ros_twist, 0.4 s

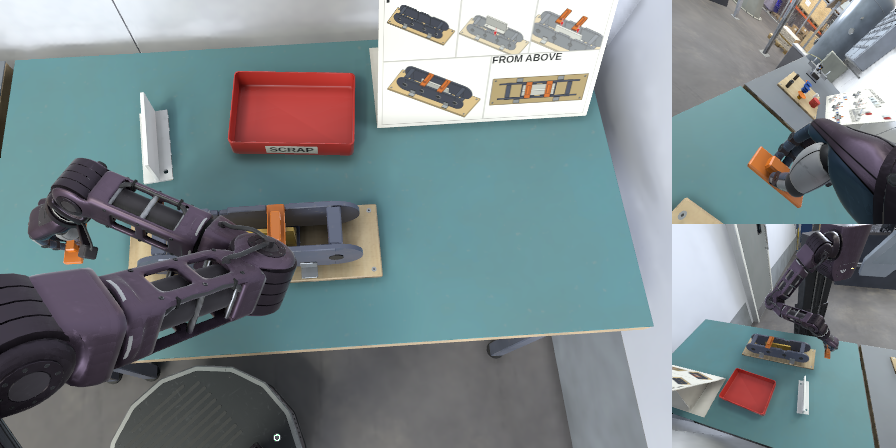R 334 -200 131, 0 0 -100, 63 77 -1, 11, tips 12 26 104, 19 50 105, 5 50 105, -9 36 47, -18 35 43. Base. Camera -172 -326 1006, 25 -23 -94, -68 -73 -1

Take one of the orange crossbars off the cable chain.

twist: {linear: {x: 0.053, y: 0.064, z: -0.159}, angular: {x: 0.00, y: 0.00, z: 0.00}}
gripper: {position: 0.000}
thumb: {thumb_x: 0.000, thumb_y: 0.000, thumb_z: 0.000}
index: {index_x: 0.000, index_y: 0.000, index_z: 0.000}
middle: {middle_x: 0.000, middle_y: 0.000, middle_z: 0.000}
ring: {ring_x: 0.000, ring_y: 0.000, ring_z: 0.000}
little: {little_x: 0.000, little_y: 0.000, little_z: 0.000}
cmd_vel: {linear: {x: 0.000, y: 0.000}, angular: {z: 0.000}}
